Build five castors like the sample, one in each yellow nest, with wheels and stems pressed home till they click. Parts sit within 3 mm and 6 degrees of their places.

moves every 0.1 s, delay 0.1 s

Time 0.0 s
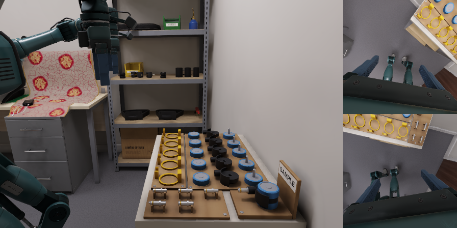C516 R454521401500600500538500407110e414459339 L438525497499600500539501408110e379480541

hold
B503501500
B509505500
B519511500
B528517500
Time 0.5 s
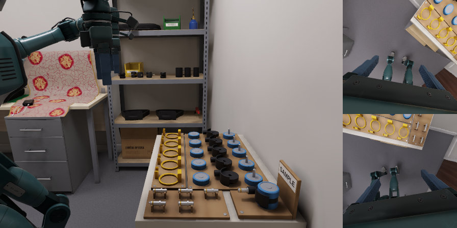C516 R455520403501600500538500407110e415459340 L440525499499600501539501408110e380480542

B537521500
B544525500
B549528501
B554531501
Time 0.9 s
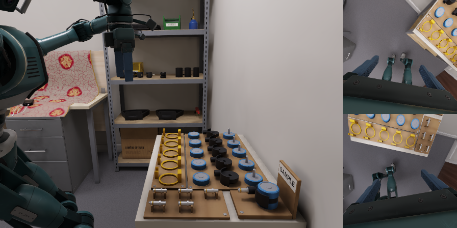C516 R467520419500600500538500407110e425459354 L452525514499600501539501408110e390480556

B557533500
B558533500
B558533500
B556532501
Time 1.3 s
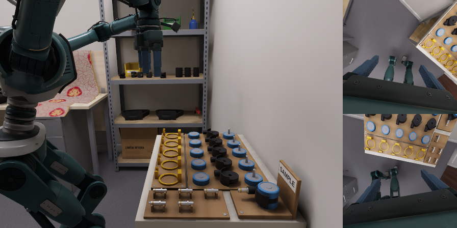C516 R485521442500600500538500408110e443459376 L469525537499600500539501408110e407480578

B552530501
B547527500
B541523500
B533519500
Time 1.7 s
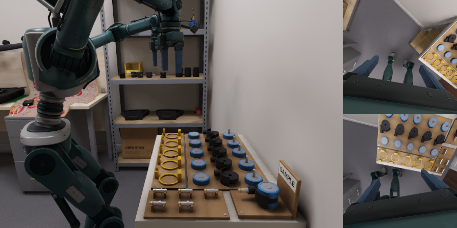C516 R501521463500600500538500408110e459459398 L485525558499600500539501408110e423480599

B525514500
B516509500
B507504500
hold
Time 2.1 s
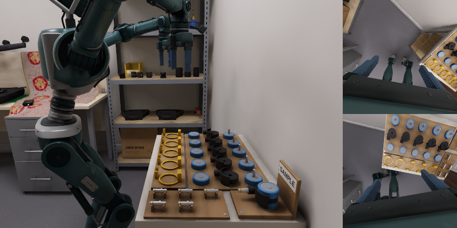C516 R508521472500600500538500408110e467459408 L492525567499600500539500408110e432480610

hold
hold
hold
hold
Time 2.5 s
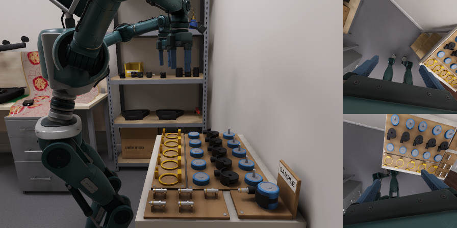C516 R507521471500600500538500408110e467459408 L491525567499600500539501408110e432480610

R500500499
R502499496500502500500
R505499492501504499500
R507498488502506499500e494503491
R509498484502507499500e491503489
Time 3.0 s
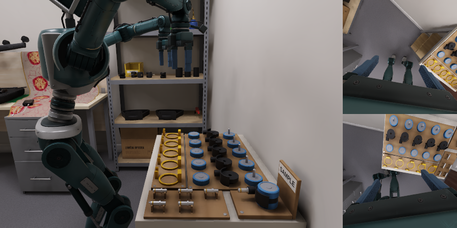C516 R508520469501600501536500407110e467460407 L491525567499600500539501408110e432480610

R510498480503509499500e490506485
R512499476504511498500e489509482
R512500473504512498500e488512480
R511502471505513499500e487515480
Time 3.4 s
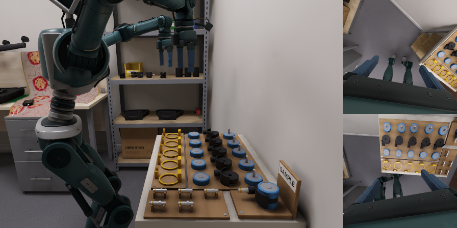C516 R512520461503600505523504403110e462463401 L491525567499600500539501408110e432480610

R511505469506514500500e487518479
R511508468507515501500e488521479
R510512469507515502500e489525479
R508517472507514502500e491528481
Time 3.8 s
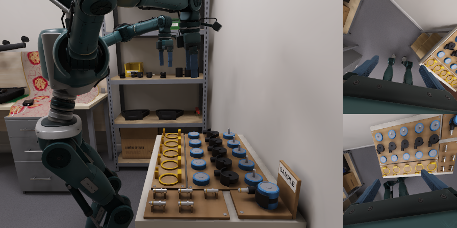C516 R516522448505599514502514401110e456471392 L491525567499600500539501408110e432480610

R507521477508513503500
R507525482509512505500
R506529488509511506500e499536489
R505532496508509506500e504539493
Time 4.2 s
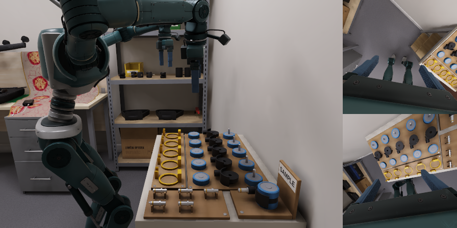C516 R519531438504597526482526405110e453484384 L491525567499600500539501408110e432480610

R505534504507507506500e508538497
R505534512507505507500e513536501
R505533521506502507500e516537507
R505532528504500506500e522535511
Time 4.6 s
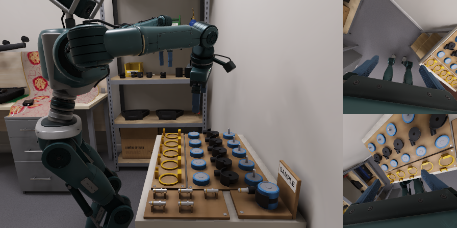C516 R522546439499593537469535412110e456501383 L491525567499600500539501408110e432480610

R504529533503498506500e523526514
R504524538501496505500e526521519
R504520540499495504500e529516523
R503517540498494502500e528512525
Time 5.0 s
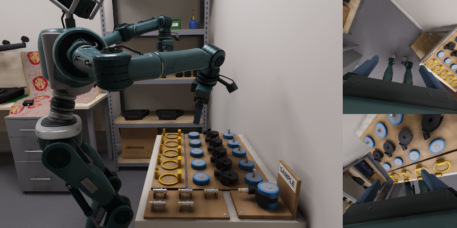C516 R524558453489590541469536412110e467514389 L491525567499600500539501408110e432480610

R503513539496494501500e527506526
R503510537494493500500e527501528
R504506535493493498500e525497528
R504503531493494497500e522491526
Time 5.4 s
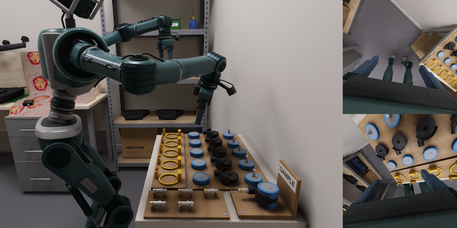C516 R526564471483593534477530407110e480517400 L491525567499600500539501408110e432480610

R505500527492494496500e521487527
R506498523491494495500e517485524
R507497519491495494500e514484522
R508496515492496494500e513484522
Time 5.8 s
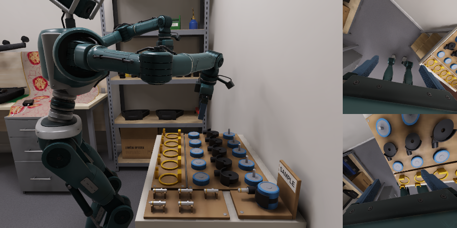C516 R529564483486597520487518403110e489512412 L491525567499600500539501408110e432480610

R507495512492497494500e510483518
R507494509493497494500e507486516
R507494507494498495500e505486513
R506495505495498495500e504488511
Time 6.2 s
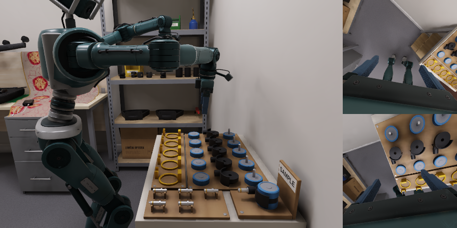C516 R532562488494600507494507400110e494505420 L491525567499600500539501408110e432480610

R505496503496499496500e503490509
R503497502497499498500
R502498501
R501499500499500499500
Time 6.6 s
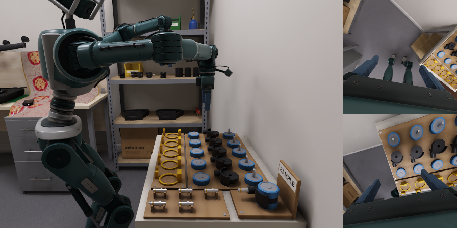C516 R535560489499600500495500400110e496501424 L491525567499600500539501408110e432480610

R500500500500500499500
hold
R500500500
R501500500 L499500500
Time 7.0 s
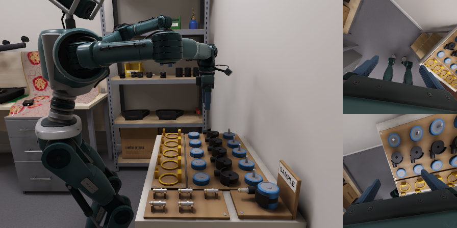C516 R535560490500600500496500400110e496501424 L491525567499600500539501408110e432480610

R506500499 L494500502
R512503499 L487500505
R522514499500500499500 L475500508
R532527498 L464500512
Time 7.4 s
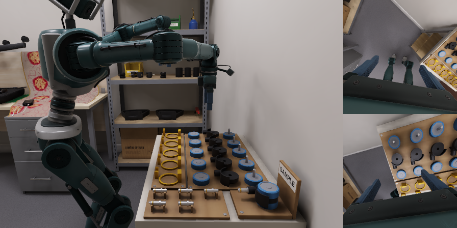C516 R537560489500600500496500400110e496501425 L489525568499600500539501408110e430480612

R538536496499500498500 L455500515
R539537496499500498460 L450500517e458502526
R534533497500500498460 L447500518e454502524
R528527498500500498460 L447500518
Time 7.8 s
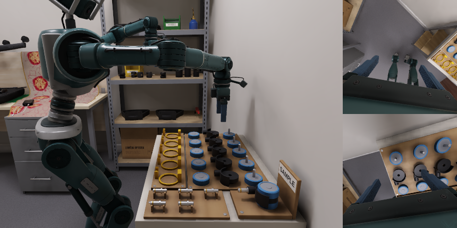C516 R552573488501600499496500400107e499507434 L471525574500600500539500408110e415481623

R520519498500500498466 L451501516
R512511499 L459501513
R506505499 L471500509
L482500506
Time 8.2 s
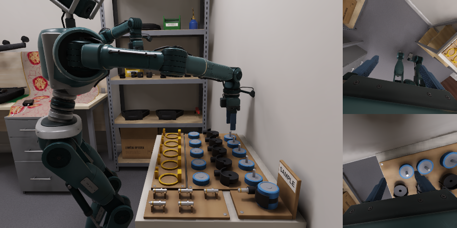C516 R561582487503600500496500400071e501512442 L450525582500600500539500408110e396484632

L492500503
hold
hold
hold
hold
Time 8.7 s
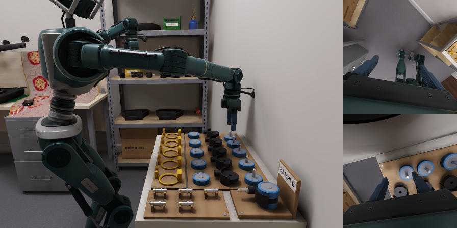C516 R562583487503600500496500400064e501513442 L446525584499600500539500408110e392486633

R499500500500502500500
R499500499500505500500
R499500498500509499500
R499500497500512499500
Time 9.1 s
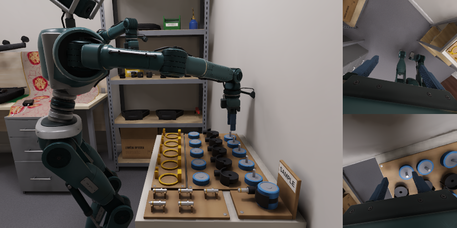C516 R562583486503600500491500400064e501513442 L446525584499600500539500408110e392486633

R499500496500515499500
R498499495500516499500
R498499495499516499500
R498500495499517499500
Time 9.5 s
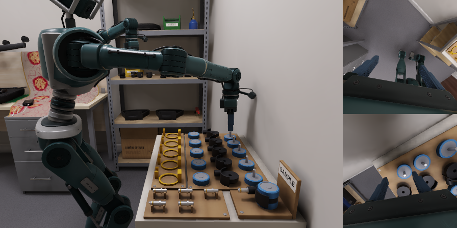C516 R561582484505600498468500405064e500512439 L446525584499600500539500408110e392486633

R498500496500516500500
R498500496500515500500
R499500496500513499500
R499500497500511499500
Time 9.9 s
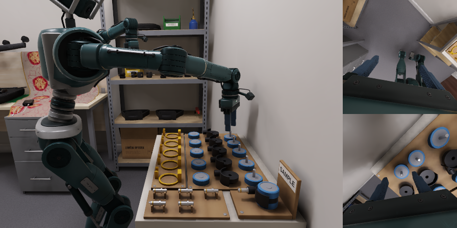C516 R560582482506600496445500416064e500511437 L446525584499600500539500408110e392486633

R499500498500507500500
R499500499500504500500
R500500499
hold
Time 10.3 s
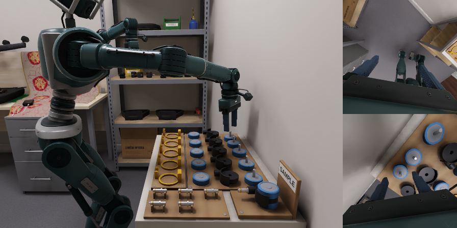C516 R560582482506600496439500421064e500511436 L446525584499600500539500408110e392486633

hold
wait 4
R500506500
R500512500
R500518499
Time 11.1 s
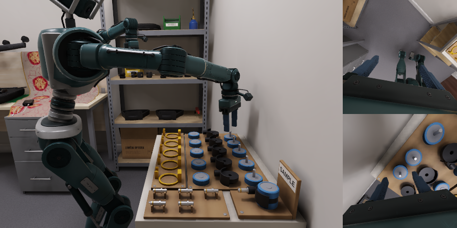C516 R560583482506600496439501421064e500512436 L446525584499600500539500408110e392486633

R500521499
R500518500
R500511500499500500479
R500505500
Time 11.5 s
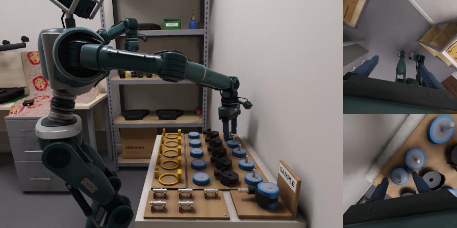C516 R560591482506600496439500421064e500516438 L446525584499600500539500408110e392486633

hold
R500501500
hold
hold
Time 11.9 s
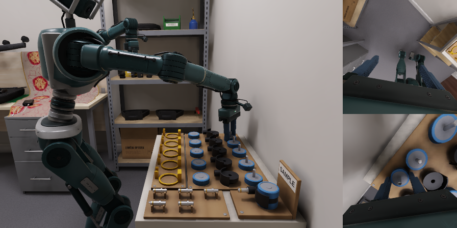C516 R560593482506600495439500421048e500516439 L446525584499600500539500408110e392486633

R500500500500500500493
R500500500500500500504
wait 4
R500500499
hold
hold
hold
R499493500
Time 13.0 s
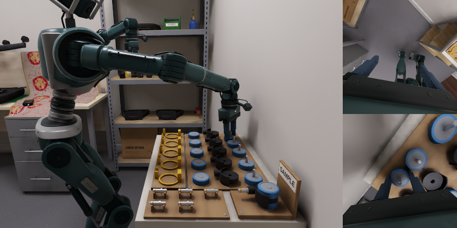C516 R560593481506600495439500421048e500516439 L446525584499600500539500408110e392486633

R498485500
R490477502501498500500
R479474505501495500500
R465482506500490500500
